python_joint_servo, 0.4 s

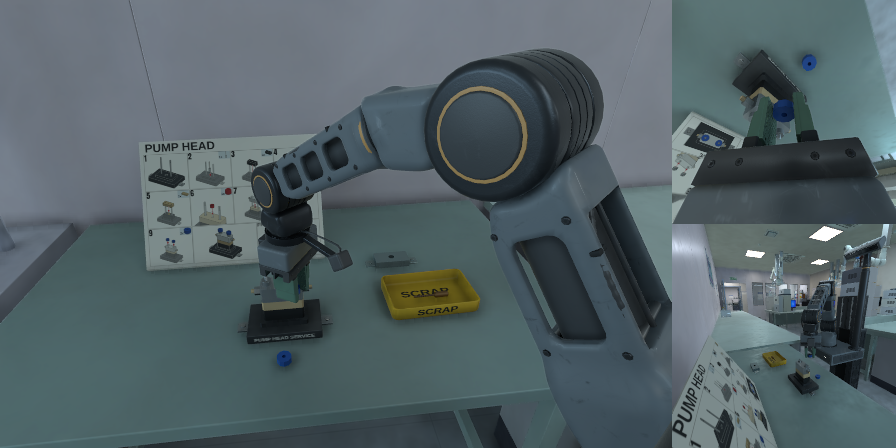R joints -40 27 94 0 58 -23, 430 309 134, 1 1 -100, -89 46 0, 24. Torso joints 456. Base. Camera -86 253 544, 87 -3 -49, -5 -100 -2
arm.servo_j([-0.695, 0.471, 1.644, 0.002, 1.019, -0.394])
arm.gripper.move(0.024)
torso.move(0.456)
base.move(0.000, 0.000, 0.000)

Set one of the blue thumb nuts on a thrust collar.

arm.servo_j([-0.701, 0.557, 1.474, 0.003, 1.104, -1.249])
arm.gripper.move(0.000)
